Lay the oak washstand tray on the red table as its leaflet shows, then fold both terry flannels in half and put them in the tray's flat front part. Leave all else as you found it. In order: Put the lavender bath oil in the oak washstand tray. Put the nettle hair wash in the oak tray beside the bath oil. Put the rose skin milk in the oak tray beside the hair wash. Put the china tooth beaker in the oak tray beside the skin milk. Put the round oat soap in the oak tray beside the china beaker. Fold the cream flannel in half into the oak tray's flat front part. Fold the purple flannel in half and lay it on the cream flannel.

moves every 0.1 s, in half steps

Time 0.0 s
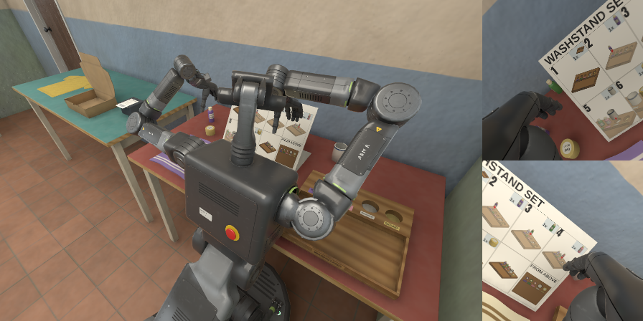C540 R538611435500600500561500579096t515488623i521606624m504606625r487607622l472604602e592566375 L465619494500600500438500421096t515512623i521394624m504394625r487393622l472396602e395623457

R502498498 L502498498
hold
Li501500500r500511501l500502501
Li502500500m501500500r500542494l502524507
R499498496 Li502500500m502500500r502563467l506554496
Lr503551448l507561468
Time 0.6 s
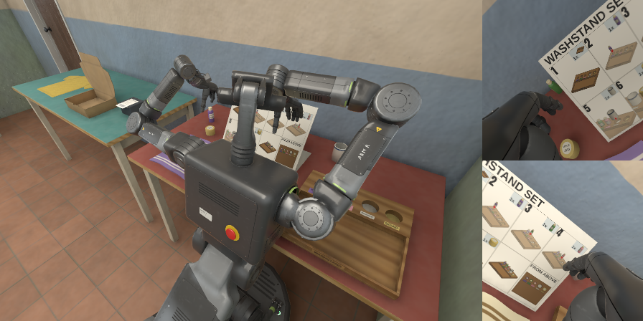C540 R539611435500600500561500579096t515488623i521606624m504606625r487607622l472604602e592566375 L465619494500600500439500421096t515512623i523395624m505394625r488437614l474423609e395623457

Ll505539455
Ll501511465
Ll500499484
Li501502501r500499495l500499494
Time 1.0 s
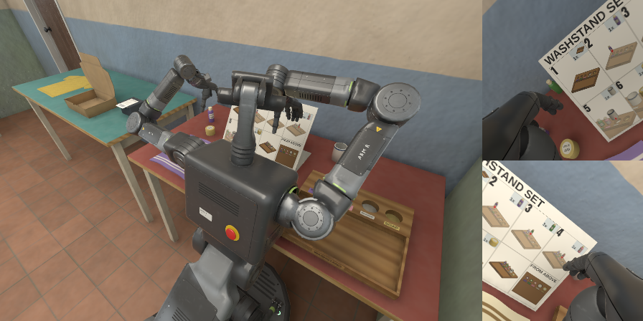C540 R538611434500600500561500579096t515488623i521606624m504606625r487607622l472604602e592566375 L465619494500600500439500421096t515512623i523394624m506394625r490461571l478461563e395623457

L498502511t500494501i501509501m500506500l501500497
L493512532t500489501i500514501m500512500
L489522557t500489501i500512500m500512500
L486532575t500488500i500510500m500512500
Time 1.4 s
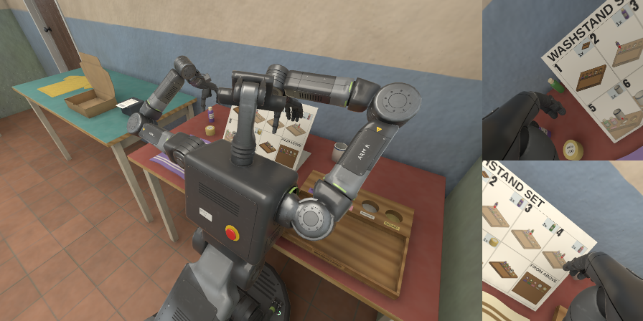C540 R538611434500600500561500579096t515488623i521606624m504606625r487607622l472604602e592566375 L464622500500600500438500421081t515502624i524408626m506404625r490460566l479461560e395624457

L483536592t500487500i500504500m500512500
L480540599t500494500i500505500m500505500
L480540601t500495500i500504500m500505500
L480540601t500499500i500499500m500501500
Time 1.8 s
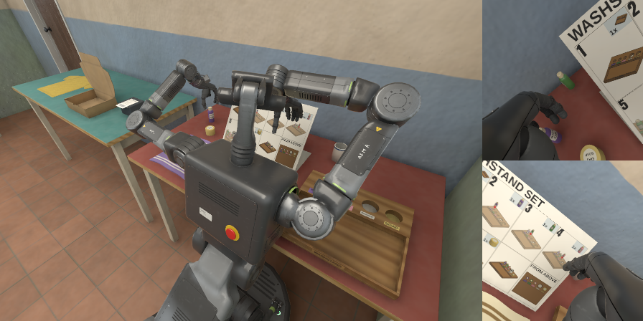C540 R538611435500600500561500579096t515488623i521606624m504606625r487607622l472604602e592566375 L460630520500600499438499421063t515492624i524415626m506414625r490460566l479461560e395621457

L480538601t500490500i500502500m500505500r500500498l500500499
L481540603t500498500m500502500r500500499
L480538601t500492500i500506500m500505500r500500499
L483534594t500503500i500501500m501499500r500500501
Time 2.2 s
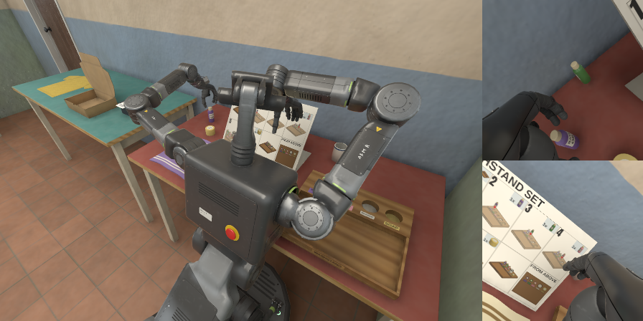C540 R538611434500600500561500579096t515488623i521606624m504606625r487607622l472604602e592566374 L456638538500600499438499421055t515487624i524416626m506417625r490460565l479461559e399603458

L485530582
L490522562m500498500
L494512539504500499500
L499502516
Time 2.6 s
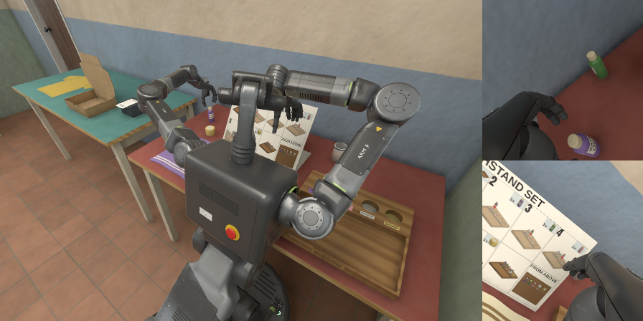C540 R539611435500600500561500579096t515488623i521606624m504606625r487607622l472604602e592566374 L453644554500600499438499421057t515489624i524417626m506417625r490460566l479461559e409597465

hold
hold
hold
hold
hold
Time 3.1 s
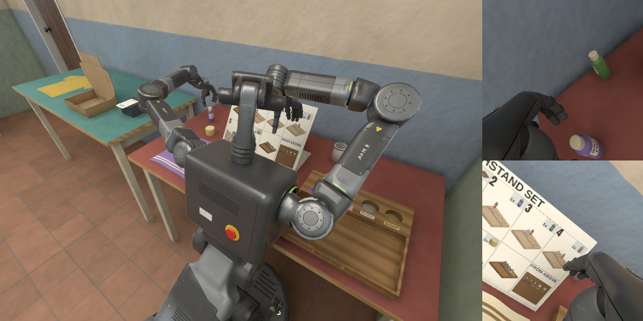C540 R538611434500600500561500579096t515488623i521606624m504606625r487607622l472604602e592566374 L453645556500600501438500421058t515489624i524417626m506417625r490460566l479461559e409597465

L501494494
hold
L499494494
hold
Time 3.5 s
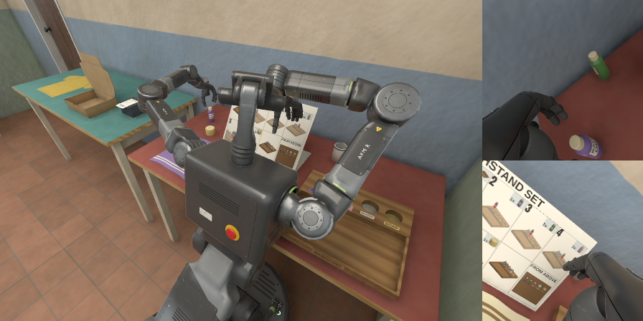C540 R538611434500600500561500579096t515488623i521606624m504606625r487607622l472604602e592566374 L453644555500600501438501421058t515489624i524417626m506417625r490460566l479461559e408597465

hold
hold
L500516500t500495500i500505500m500505500
L500538502
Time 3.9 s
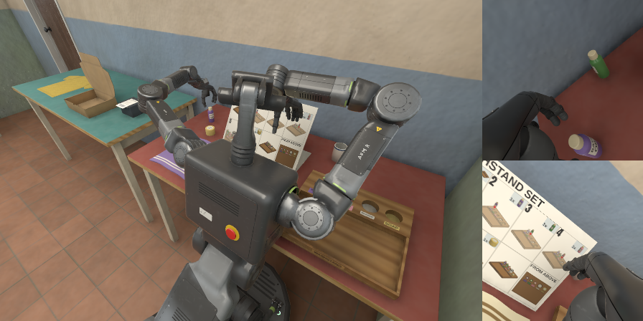C540 R538611434500600500561500579096t515488623i521606624m504606625r487607622l472604602e592566374 L453647555500600501438500421053t515487624i524419626m506419625r490460566l479461559e408598465

L498556500t500495500i500505500m500505500
L500558498t500496500i500505500m500505500
L499550496t500496500i500505500m500505500
L501536496500500500500t500496500i500505500m500505500
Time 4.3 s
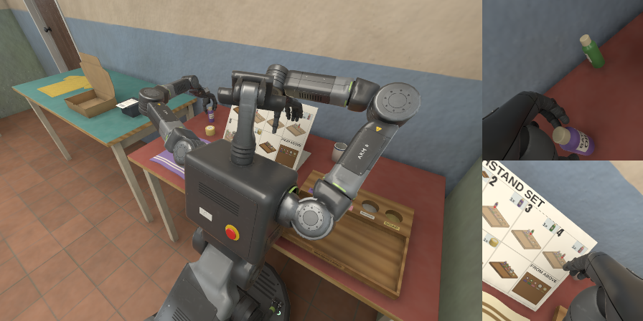C540 R538611435500600500561500579096t515488623i521606624m504606625r487607622l472604602e592566374 L453658556500600500438500421042t515482624i524426626m506426625r490460566l479461559e408601466

L502516498t500496500i500506500m500505500
L502504498t500496500i500506500m500505500
L500496498t500496500i500506500m500505500
Lt500496500i500506500m500505500
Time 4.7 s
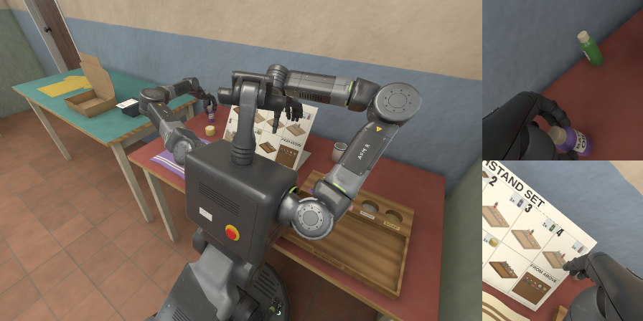C540 R538611434500600500561500579096t515488623i521606624m504606625r487607622l472604602e592566374 L453660556500600500438500421031t515478625i524432626m506432625r490460566l479461559e408602466

Lt500495500i500506500m500505500
Lt499500500i500501500m500505500
Lt500495499i499503499m500502499
Lt501487497i499507498m500504498r500500498l500499499
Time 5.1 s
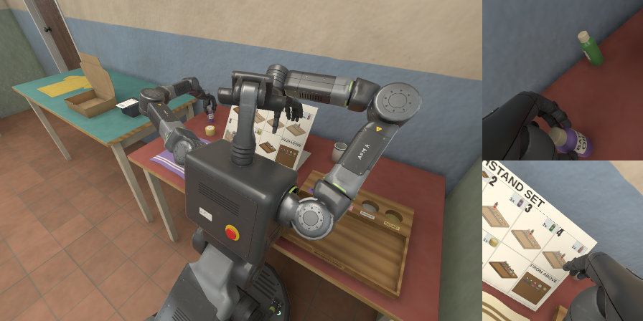C540 R538611434500600500561500579096t515488623i521606624m504606625r487607622l472604602e592566374 L453660556500600500438500421029t515478625i524434626m506434626r490460566l479461559e408602466

Lt502479495i499510497m500507497r500500497l501500497
Lt501484497i499508498m500506498l501500497
Lt501485497i499509498m500507498r500500497l501500497
Lr500500497
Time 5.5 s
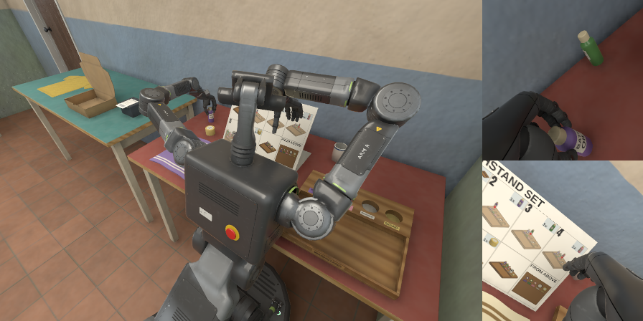C540 R538611434500600500561500579096t515488623i521606624m504606625r487607622l472604602e592566374 L453660556500600500438500421027t515476625i524435626m506435626r490460562l479461556e408602466

Lm500507497l500500498
R509500494 L501484496r500500497l500500498
R526502487 L501462496
R547502478 L501432496r500500497l500499498
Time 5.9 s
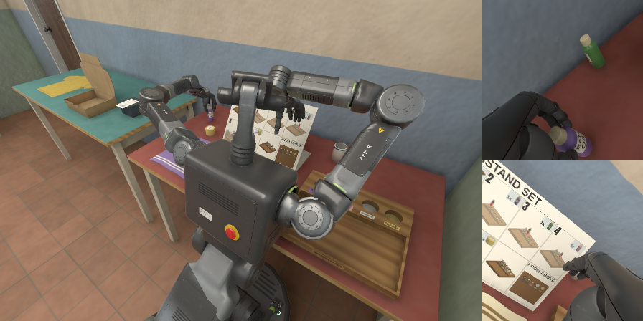C540 R542611433500600500561500579096t515488623i521606624m504606625r487607622l472604602e594567373 L453656556500600500438500421027t515476625i525435626m506435625r491460559l479461553e408601466

R562504471 L501408496
R574506467 L503392493t502482495i498510497m500507497r499499498
R583506466 L506384489t502480495i498511497m500508497l500499499
R589506463e557532432 L512384478t503478494m499509497
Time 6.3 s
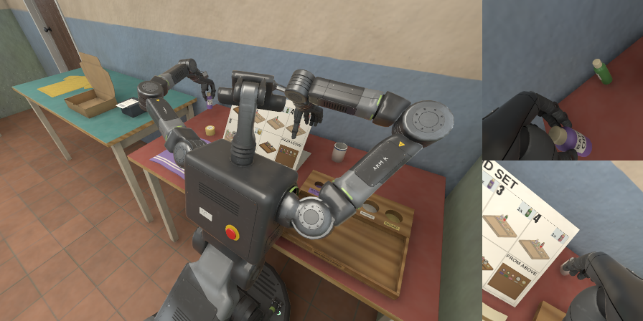C540 R557613427500600500561500579096t515488623i521606624m504606625r487607622l472604602e605572363 L454634555500600500438500421026t515476625i524435626m507435625r490459557l479459552e410595465

R587508461e551532429 L520390464i498512496r500499499l500499499
R589508461 L530398446l500499499
R589506463 L539412431r500498499
R589506463 L547434417
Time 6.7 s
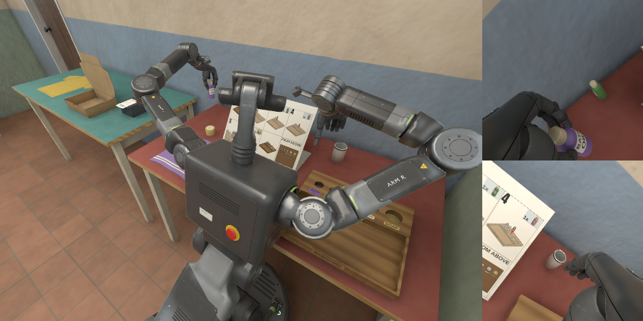C540 R575614420500600500561500579096t515488623i521606624m504606625r487607622l472604602e616580348 L460615544500600501438500421026t515476625i524435626m506435625r490458556l478458551e409587460

R589508463 L554452408
R589508463 L558470401
R589506463e520542424 L560484399
R589506463e515542422 L560492397
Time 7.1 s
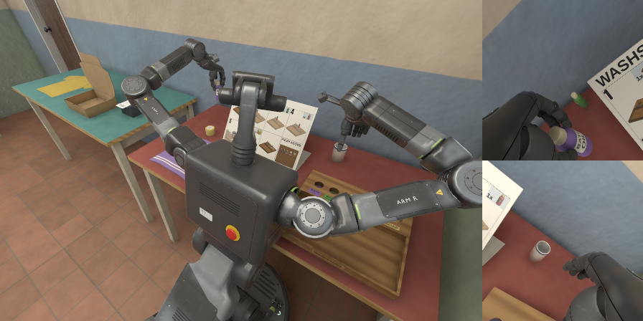C540 R593616413500600500561500579096t515488623i521606624m504606625r487607622l472604602e621590333 L472610524500600501439500421026t515476625i524435626m506435625r490457556l478458551e403586454

R591508460e509542423 L560496397
R589508461 L560498399
R589508463 L560500399
R589506463 L560502399
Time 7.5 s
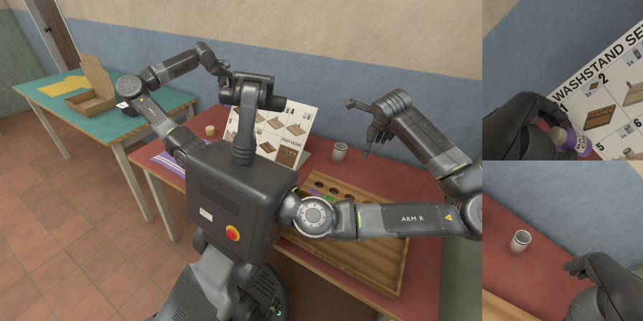C540 R612618406500600500561500579096t515488623i521606624m504606625r487607622l472604602e623598319 L484611503500600501439500421026t515476625i524435626m506435625r490457556l478458551e401584450

R587508463 L558508399
R587508463 L556520401
R587508463 L555534406
R587506463 L549554417
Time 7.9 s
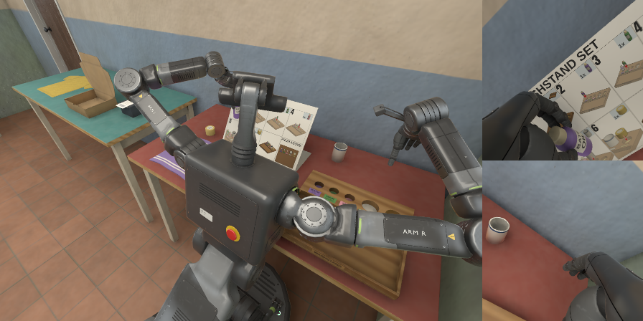C540 R630620398500600500561500579096t515488623i521606624m504606625r487607622l472604602e622605309 L496616484499600501438500421026t515476625i524435626m506435625r490457556l478458551e403577447

R583506466 L538574435
R576506469502500500500e491512473 L523586458
R565506475 L511582480
R544502483 L503560493
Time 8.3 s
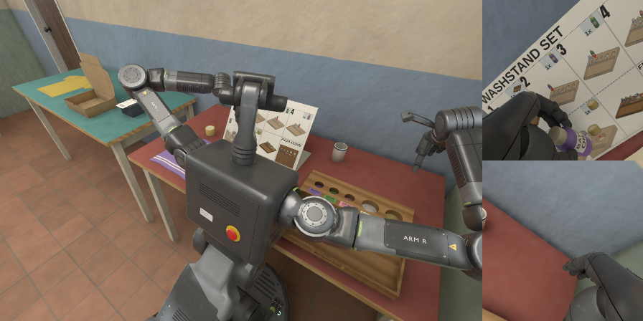C540 R645622392499600501561500579096t515488623i521606624m504606625r487607622l472604602e620609304 L501633476499600500438500421026t515476625i524435626m506435625r490457556l478458551e407574449

R519502491 L498530498
hold
R498496498
L498496498
hold
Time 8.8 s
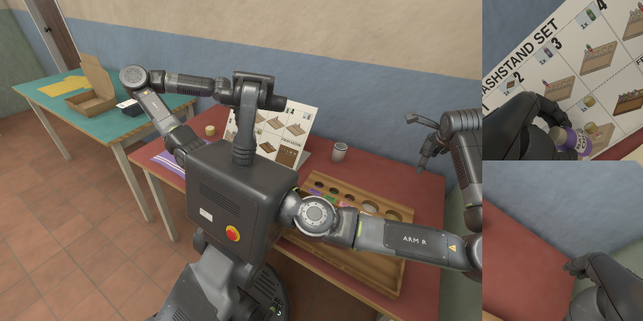C540 R646622392500600501561500579096t515488623i521606624m504606625r487607622l472604602e620609303 L500635476500600500438500421026t515476625i524435626m506435625r490457556l478458551e407575450

hold
R496496501 L498498502
hold
L498500502
R498496500
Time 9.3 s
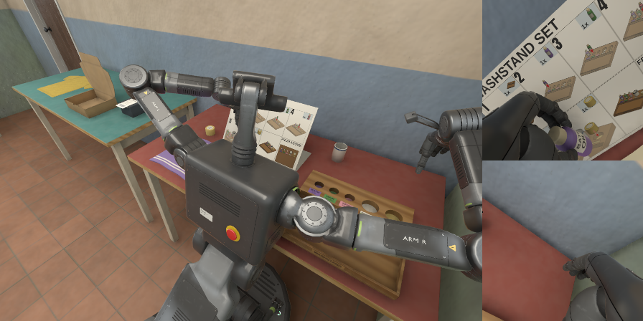C540 R646622392500600501561500579096t515488623i521606624m504606625r487607622l472604602e620609303 L500635476500600500438500421026t515476625i524435626m506435625r490457556l478458551e407575450

hold
hold
L484500503500508500500
L467504508500516500500
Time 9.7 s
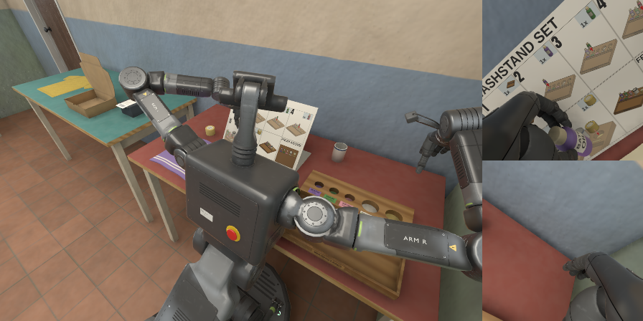C540 R646622392500600501561500579096t515488623i521606624m504606625r487607622l472604602e620609303 L499635477500600500436500423026t515476625i524435626m506435625r490457556l478458551e405577450

L449508513500524500500
L442510516500526500500e435644513
L449508513500524500500e458664525
L465508508500520500500e490664536
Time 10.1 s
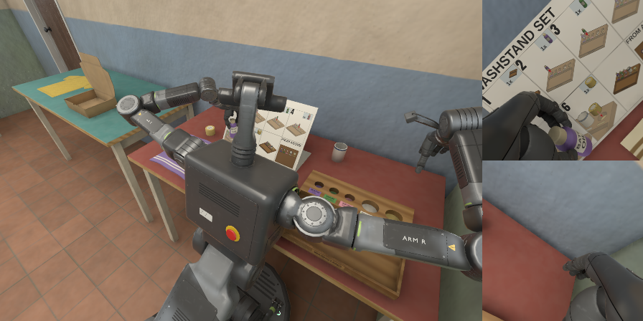C540 R646621392500600501561500579096t515488623i521606624m504606625r487607622l472604602e620609303 L489637480500600500424500435026t515476625i524435626m506435625r490457556l478458551e394604453

L475504506500516502500e529674550
L476504504500514502500e557680551
L470508505500512502500e551640528
L468508505500514502500e527580502
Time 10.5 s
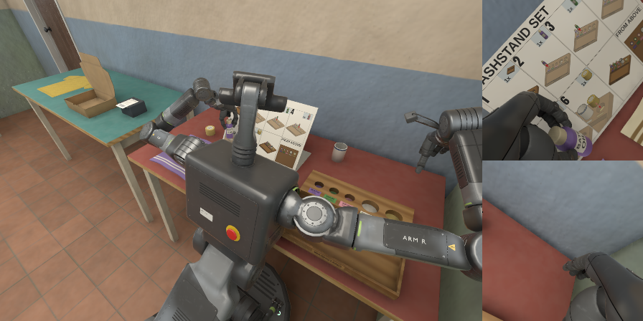C540 R646622392500600500561500579096t515488623i521606624m504606625r487607622l472604602e620609303 L484639481500600501418501443026t515476625i524435626m506435625r490457556l478458551e403638461

L469508499500522502500
L480510487500528500500
L515508469500522500500
L547504456500512502500
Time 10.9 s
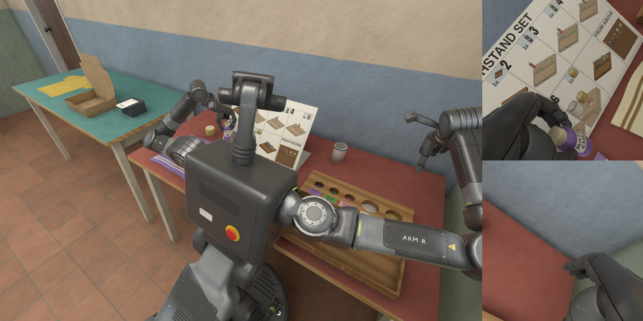C540 R646622392500600500561500579096t515488623i521606624m504606625r487607622l472604602e620609303 L484641477500600501410501457026t515476625i524435626m506435625r490457556l478458551e405646460

L559500452e482420515
L554500457498498500500
L548500461498496498500e523468529
L554500460499494496500e571520551
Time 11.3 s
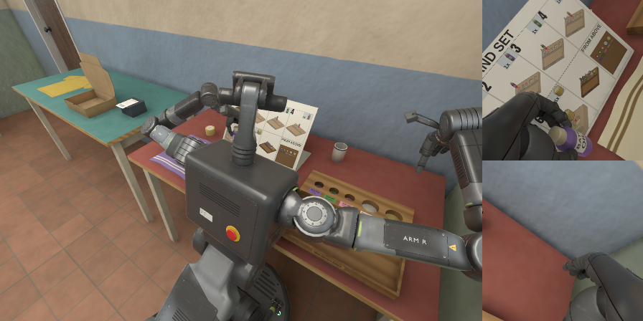C540 R646621392500600501561500579096t515488623i521606624m504606625r487607622l472604602e620609303 L495641469499600500410499457026t515476625i524435626m506435625r490457556l478458551e405633464

L571500452500494498500e613534570
L587500441e636516575
L595496435500496500500e637484566
L592498432502494500500e629460553
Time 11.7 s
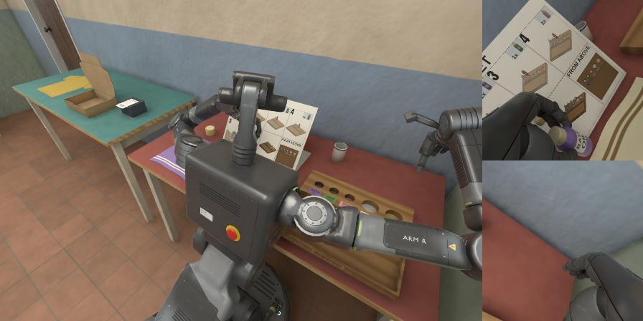C540 R646622392500600500561500579096t515488623i521606624m504606625r487607622l472604602e620609303 L512642457500600500411500454026t515476625i524435626m506435625r490457556l478458551e430637478

L592498432502494498500e626442540
L590500432500494498500e624432526
L592502432498494498500e624426514
L592502432500492500500e628424503
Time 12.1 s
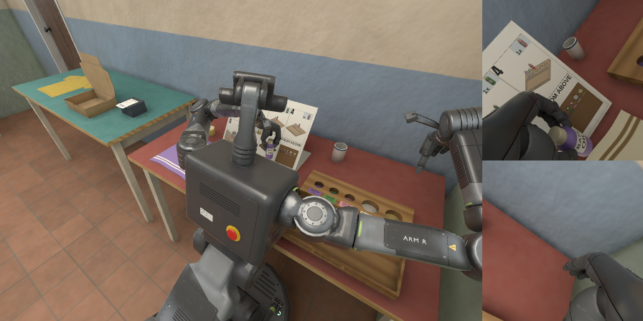C540 R646622392500600500561500579096t515488623i521606624m504606625r487607622l472604602e620609303 L532642443500600500414500450026t516476625i524435626m506435625r490457556l478458551e456623485

L590504434500488500500e626426489
L592506434500486498500e628432475
L592506434500484498500e623432461
L590508434500484498500e616440452
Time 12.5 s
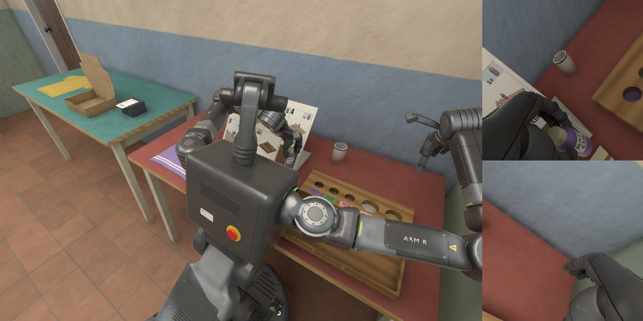C540 R646622392500600500561500579096t515488623i521606624m504606625r487607622l472604602e620609303 L551644430499600500419500441026t516476625i524435626m506435625r490457556l478458551e482609480

L590508432500484498500t501479494i497512496m501508497e609434439
L588510434500482498500e600436431
L585508439500482498500e593452426
L576506445500484498500e583478429
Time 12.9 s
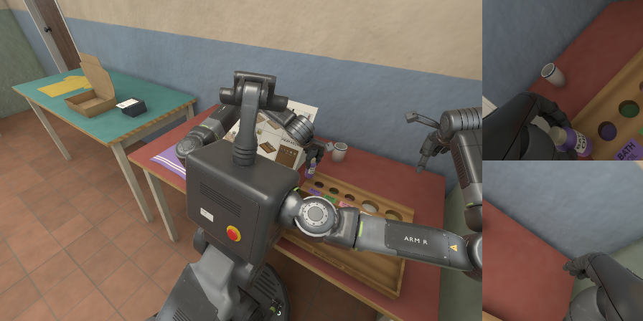C540 R646622392500600501561500579096t515488623i521606624m504606625r487607622l472604602e620609303 L570646417500600500427500432026t515476625i523435626m507435625r490457556l478458551e503596466

L559506454500488498500e563484441
L543502466500492498500e541478453
L520500485e520484472
Lt502481495i499511497m500507498e506492489
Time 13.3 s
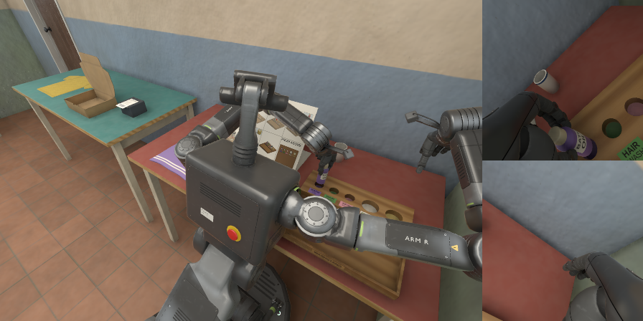C540 R646622392500600501561500579096t515488623i521606624m504606625r487607622l472604602e620608303 L578647411500600501431500428026t515476625i523435626m507435625r490457556l478458551e513593457

Lt501485496i499509497m500505498
hold
L498498500
L498504498i498509498
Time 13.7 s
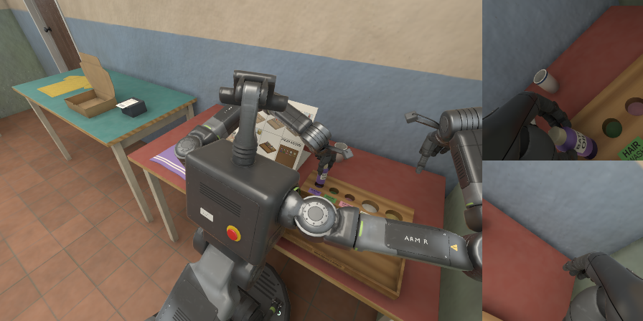C540 R646622392500600500561500579096t515488623i521606624m504606625r487607622l472604602e620608303 L578648411500600500430500428027t515476624i524435625m507435625r490457556l478458551e512593457

L496514499
L496520499500498500500
L496518501
L498516500
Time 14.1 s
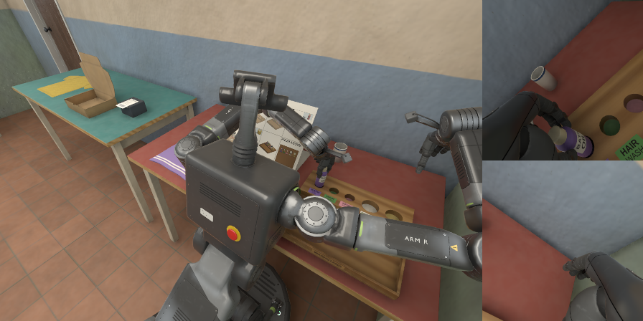C540 R646622392500600501561500579096t515488623i521606624m504606625r487607622l472604602e620608303 L577652411500600500431500428027t515476624i524435626m507435625r490457556l478458551e513595457

L498518500
L498520498
L496518499
L496514501
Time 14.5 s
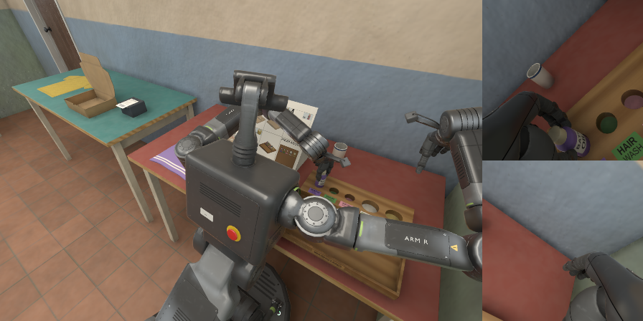C540 R646622392500600501561500579096t515488623i521606624m504606625r487607622l472604602e620608303 L577656411500600500431500428027t515476624i524435626m507434625r490457556l478458551e514597457

L496510501
L498504500
hold
Lt502485496m499506498
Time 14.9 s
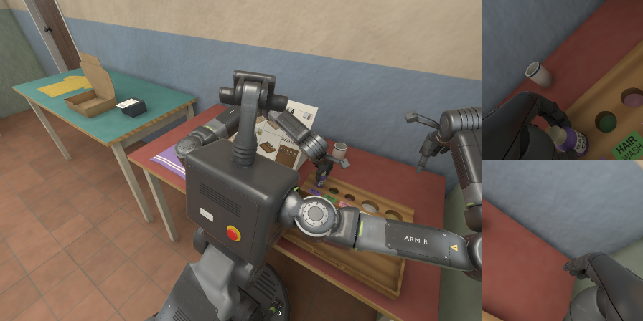C540 R646622392500600501561500579096t515488623i521606624m504606625r487607622l472604602e620608303 L577657411500600500431500428027t515476624i523435626m507434625r490457556l478458551e514598457

hold
hold
Lt502490498i499506498m500504499
Lt500498500i500502500m500501500
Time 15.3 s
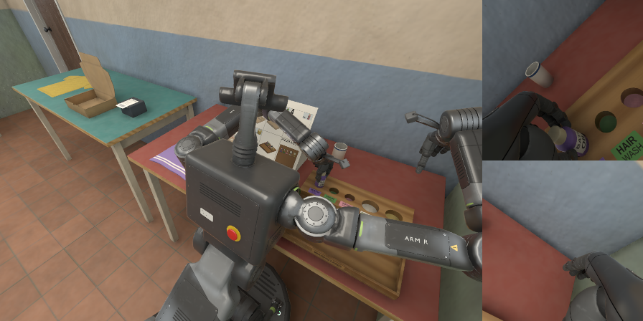C540 R646622392500600501561500579096t515488623i521606624m504606625r487607622l472604602e620608303 L577657411500600500431500428027t515476624i523434626m506434625r490457556l478458551e514598457

Lt500501500i500499500m500499500
Lt499501500i500499500m500498500
Lt500501500i500498500m500498500
Lt500502500i500497500m500497500
Lt500506500i500491500m500492500r500501502l500501501
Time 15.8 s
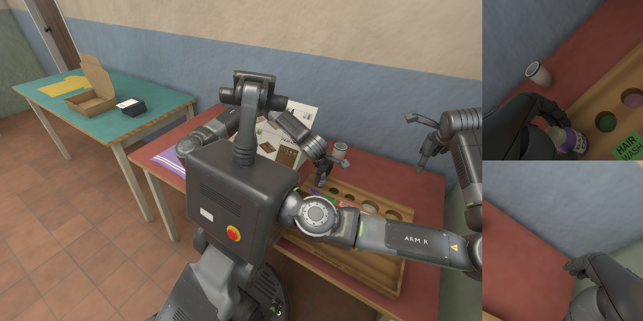C540 R646622392500600501561500579096t515488623i521606624m504606625r487607622l472604602e620608303 L577657411500600500431500428032t515479624i524432626m506432626r490457556l478458551e514598457

Lt500506500r500503503l501503503
Lt500503500r500502506l500501504
Lt500499500i500499499r500501504l500501503
Lr500500503l500501505
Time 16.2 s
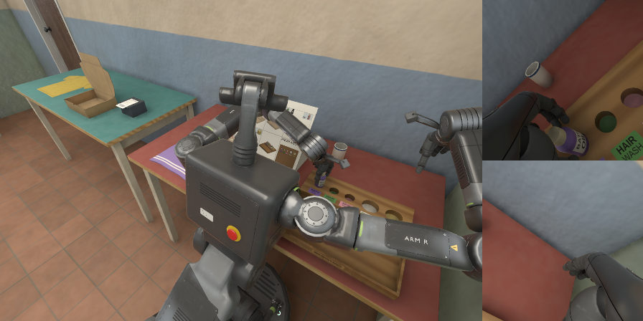C540 R646622392500600501561500579096t515488623i521606624m504606625r487607622l472604602e620608303 L577657411500600500431500428044t515483624i524424626m506425626r490460561l478460555e514598457

Lr500500502
Lr500500502l501500504
Lr500500502l501500502
Lr500500502
Lt500501500i500499500m500499500r500500502
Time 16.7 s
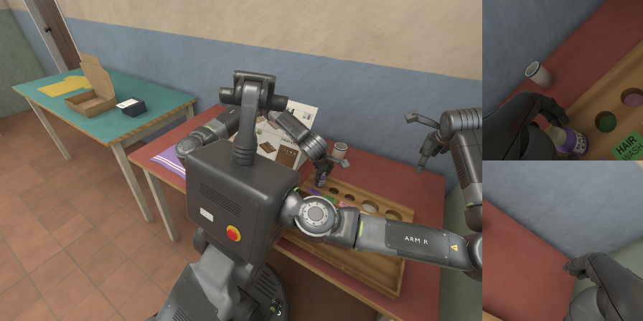C540 R646622392500600501561500579096t515488623i521606624m504606625r487607622l472604602e620608303 L577657411500600500431500428043t515482624i524425625m506425626r490460564l479461559e514598457

L498480500500502500500t500506500i500493500m500493500
L498456498t500508500i500492500m500492500
L496424499502502500500t500506500e488454492
L496404499502504502500e477424484
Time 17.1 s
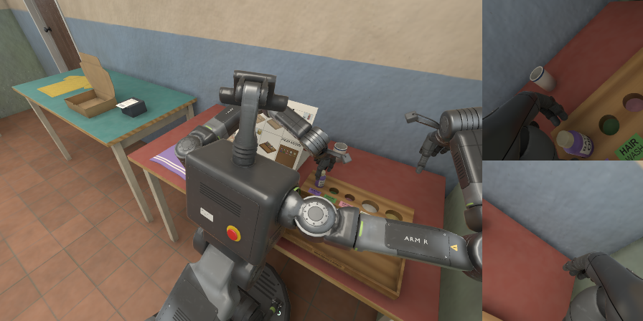C540 R646622392500600501561500579096t515488623i521606624m504606625r487607622l472604602e620609303 L577649411500600501430500428057t515489624i524417625m506417626r490460566l479461560e513593457

L498388500502506502500e467406475
L498380502e458396467
L493382507502504500500e450404468
L489382518502504500500e450426478
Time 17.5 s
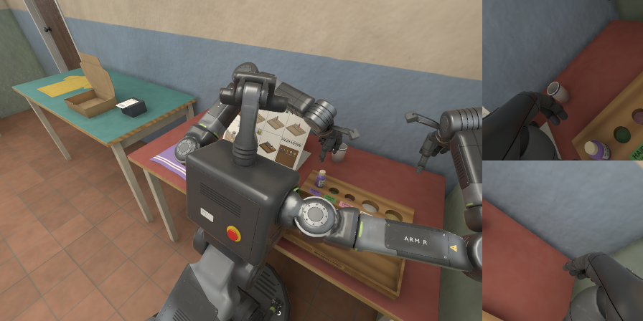C540 R646622392500600501561500579096t515488623i521606624m504606625r487607622l472604602e620609303 L577626412499600502428501431058t515489624i524417625m506417626r490460566l479461560e504574451

L481386534502504502500
L474398549502504502500
L465414567504506501500
L457430582504508501500
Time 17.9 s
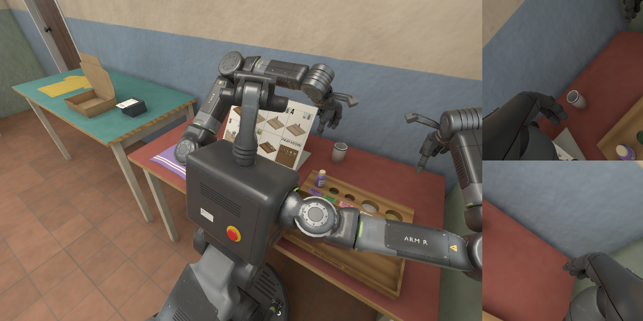C540 R646622392500600501561500579096t515488623i521606624m504606625r487607622l472604602e620609303 L573605421498600504425502433058t515489624i524417625m506417626r490460566l479461560e493567453

L451450593509514503500
L448468600513522504500e425514551
L446484602515524506500e423522551
L446492604513522504500e423530549
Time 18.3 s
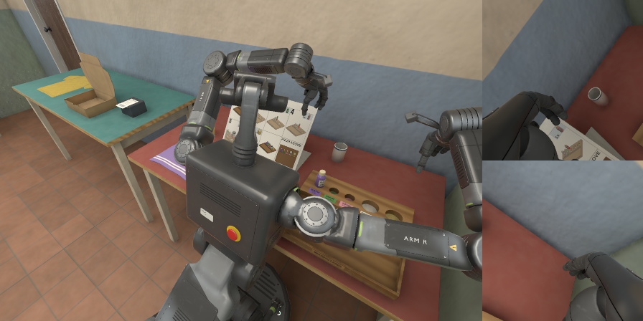C540 R646622392500600501561500579096t515488623i521606624m504606625r487607622l472604602e620609303 L563598441497599512417504444058t515489624i524417625m506417626r490460566l479461560e478569464

R498498498 L447498606509518505500
L447498606509516503500
L447498604509514503500
L445498605509514503500
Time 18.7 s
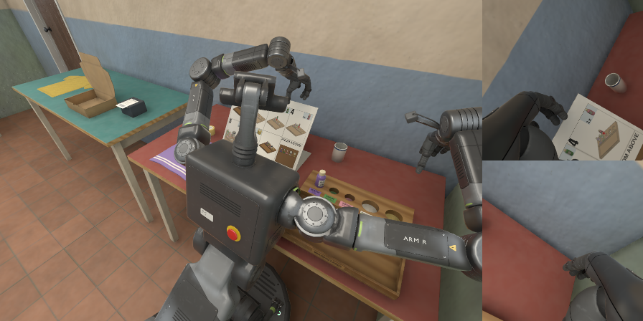C540 R646622392500600501561500579096t515488623i521606624m504606625r487607622l472604602e620609303 L552598463497598519411506455058t515489624i524417625m506417626r490460566l479461560e463578473

L445500605509514503500
L445498605509514503500
L446498602507514503500
L445498605507514503500
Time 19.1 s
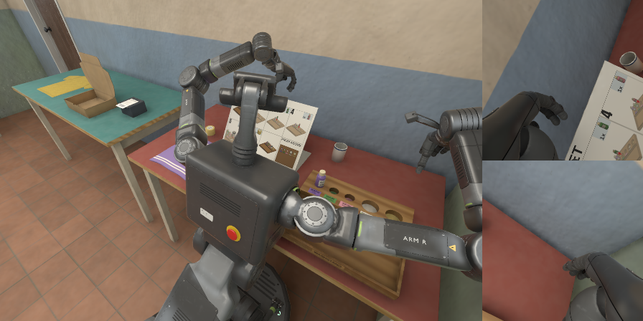C540 R646622392500600501561500579096t515488623i521606624m504606625r487607622l472604602e620609303 L542598485497597524407506464058t515489624i524417625m506417626r490460566l479461560e451587477

L445498605509514503500
L445498605509512503500e462524504
L447498604509514503500e470520503
L447498604509514503500e476516502
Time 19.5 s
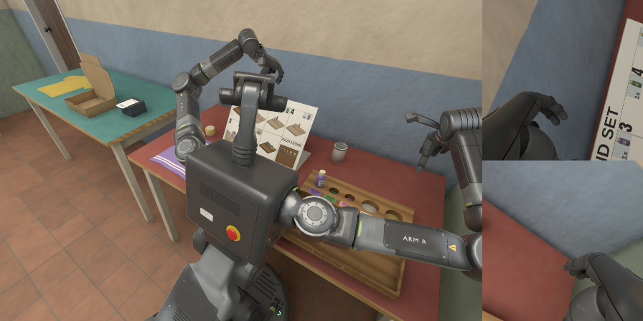C540 R646622392500600501561500579096t515488623i521606624m504606625r487607622l472604602e620609303 L531598507497596529404506473058t515489624i524417625m506417626r490460566l479461560e443592479

L447500604509514503500
L446500604509514503500
L445500607511516504500
L446498602513518504500
